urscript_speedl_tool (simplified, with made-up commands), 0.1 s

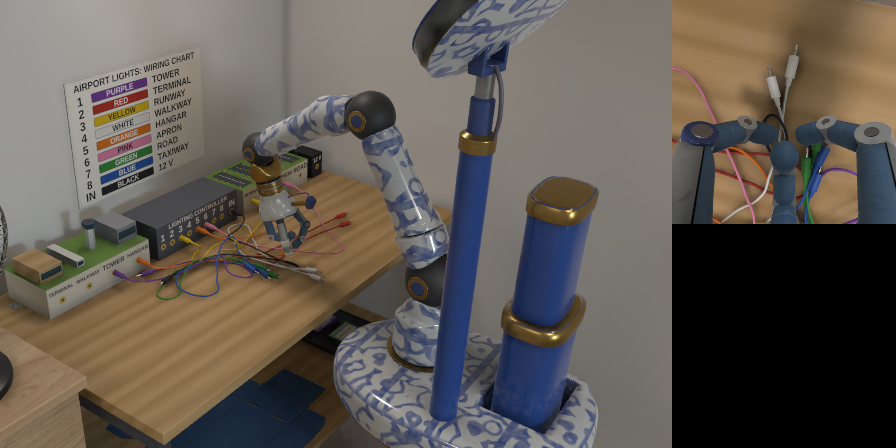R -71 906 1592, 29 95 -10, -78 17 -60, 17, tips 0 -15 133, 16 11 132, 13 -7 100. Base. Camera 960, 2 46 89, 100 -4 0

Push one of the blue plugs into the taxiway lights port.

speedl(in_tool([-0.023, 0.145, 0.001, 0.02, 0.02, 0.33]), a=5)
rq_move(230)
set_thumb([0.000, 0.000, 0.000])
set_index([-0.006, -0.017, 0.000])
set_middle([-0.037, 0.017, 0.030])
set_base([0.000, 0.000, 0.00])
